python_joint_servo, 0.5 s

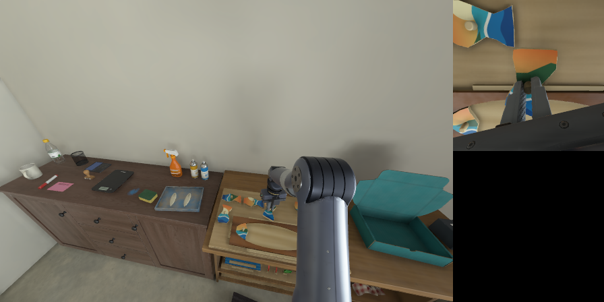R joints -5 46 77 0 56 -13, 566 47 81, 1 0 -100, 31 -95 0, 11. Torso joints 534. Base. Camera 30 171 732, 84 16 -52, 19 -98 0
arm.servo_j([-0.091, 0.802, 1.346, 0.001, 0.986, -0.221])
arm.gripper.move(0.011)
torso.move(0.534)
base.move(0.000, 0.000, 0.000)

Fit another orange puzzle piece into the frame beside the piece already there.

arm.servo_j([-0.279, 0.651, 1.659, 0.004, 0.831, -0.254])
arm.gripper.move(0.000)
